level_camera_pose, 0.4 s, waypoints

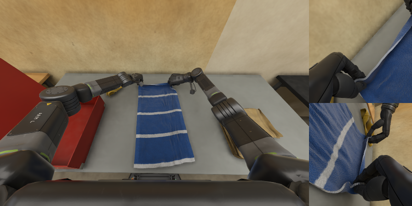R 133 561 600, -16 85 50, -98 -17 -1, 0, tips 15 41 125, 22 51 126, 4 51 127, -12 48 122, -28 49 109. L -106 560 604, 11 97 24, -37 26 -89, 0, tips 14 -43 124, 22 -53 126, 5 -55 127, -13 -47 121, -28 -49 110. Base. Head 0 52. Camera 600, 0 80 60, 100 0 0
R533640400484585550402483499000t500500500i500500500m500500500r500500500l500500500 L473640401511597524463526411000t500500500i500500500m500500500r500500500l500500500 B500500500 E500500

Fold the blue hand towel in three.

R534630394481587545402485488000t507542475i496474487m502484491l500501500 L474630395510597524463526411000t506461477i497527487m500516491
